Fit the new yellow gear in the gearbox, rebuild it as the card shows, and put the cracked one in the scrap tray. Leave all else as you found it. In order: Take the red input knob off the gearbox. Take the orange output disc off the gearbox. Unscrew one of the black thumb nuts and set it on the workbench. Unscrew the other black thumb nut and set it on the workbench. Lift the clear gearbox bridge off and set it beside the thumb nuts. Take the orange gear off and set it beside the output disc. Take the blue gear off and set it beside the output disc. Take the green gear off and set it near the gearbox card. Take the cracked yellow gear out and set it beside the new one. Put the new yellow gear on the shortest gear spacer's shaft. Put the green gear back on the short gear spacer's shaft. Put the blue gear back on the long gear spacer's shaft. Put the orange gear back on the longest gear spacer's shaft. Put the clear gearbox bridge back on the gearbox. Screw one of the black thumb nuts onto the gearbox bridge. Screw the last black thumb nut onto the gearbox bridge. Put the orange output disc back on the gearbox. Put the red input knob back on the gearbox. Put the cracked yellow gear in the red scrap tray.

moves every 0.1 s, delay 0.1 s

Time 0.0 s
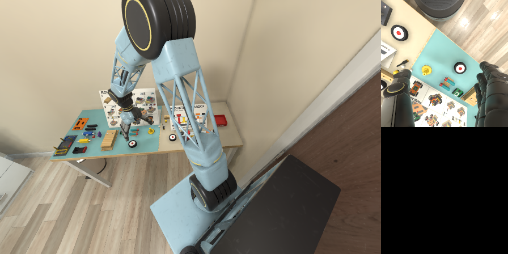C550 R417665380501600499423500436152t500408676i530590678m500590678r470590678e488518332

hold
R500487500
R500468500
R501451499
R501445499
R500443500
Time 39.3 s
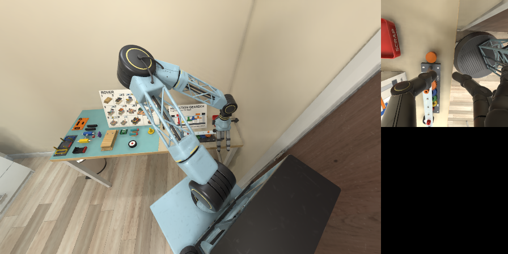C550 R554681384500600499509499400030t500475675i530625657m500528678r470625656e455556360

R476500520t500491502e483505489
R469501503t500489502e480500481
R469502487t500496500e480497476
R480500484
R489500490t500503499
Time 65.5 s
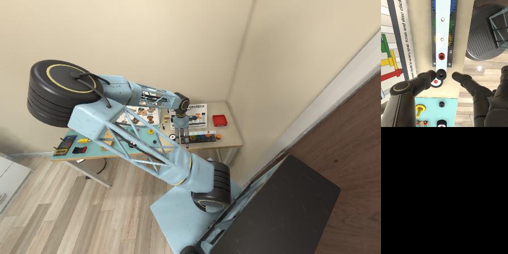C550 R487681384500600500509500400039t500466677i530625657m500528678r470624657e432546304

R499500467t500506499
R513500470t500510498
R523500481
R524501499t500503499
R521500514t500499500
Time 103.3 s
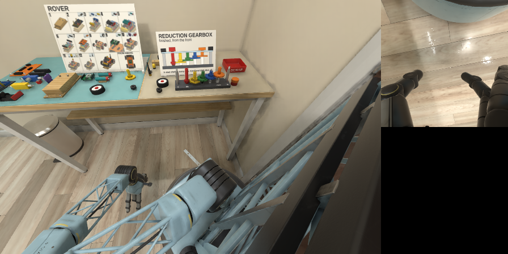C550 R423738305501600498486498401085t500438676i530621660m500547676r470624657e424595216

R508545526500499501500t500509500m500489485e473550523
R512540533t500509500m500490488e474549528
R515535537501499501500t500509498m500497493e476546533
R516532540t500510492m500497497e479546533
R517529542t500511488e481545537
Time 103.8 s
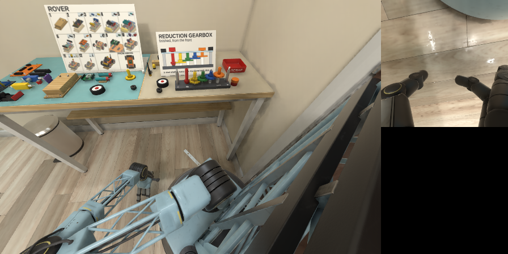C550 R429759322501600499488499401058t500452674i530621660m500533660r470624657e411621231

R518528543501499500500t500511485e484544539
R518526543t500510488e486538541
R517525541t500505499i500502498m500495499r500500501e489537540
R512515528t500495505i500503497m500499500
Rt500497500
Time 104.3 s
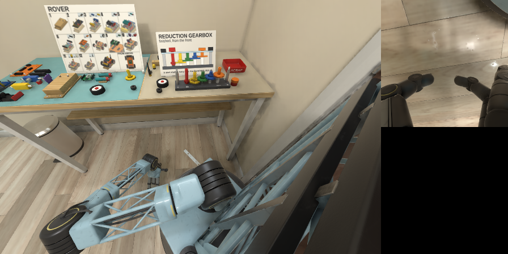C550 R438772343501600499488499401043t500464662i530621661m500530659r470625656e404640251

Rt500502496r500499500
R500500499t500503498m500497499r500499501
Rt500506498i500500499m500490496r500497503
R500500500t500501499i500504496m500501501r500503497
Rt500501499i500503497r500503497
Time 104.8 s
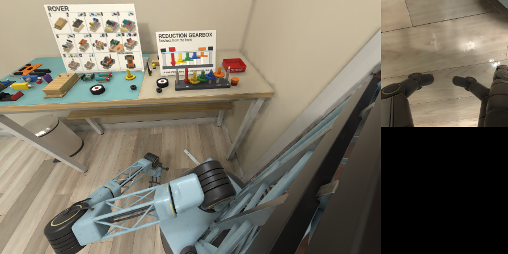C550 R438772343501600499488499401036t500466659i530618663m500525658r470622660e404640251

Rt500500499i500503497 B500500495
Rm500503500 B500500488
Ri500503497 B500500487
Ri500505496 B500500493
B500500497
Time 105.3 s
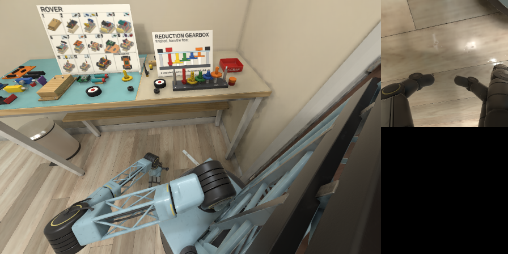C550 R438772343501600499488499401042t500467658i530616664m500531660r470625657e404640251

Ri500505496 B500500497
Ri500505496 B500500496
Ri500504496 B500500495
B500500493
Ri500504496 B500500491
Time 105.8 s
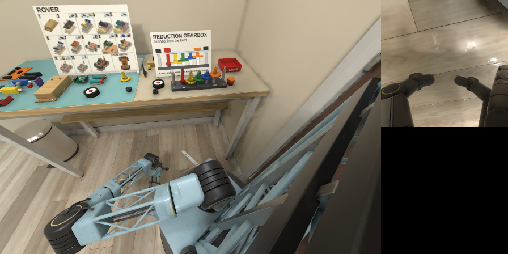C550 R438772343501600499488499401042t500467658i530621660m500531660r470625657e404640251

Ri500503497 B500500490
B500500489
B500500488
Ri500503497 B500500486
B500500485
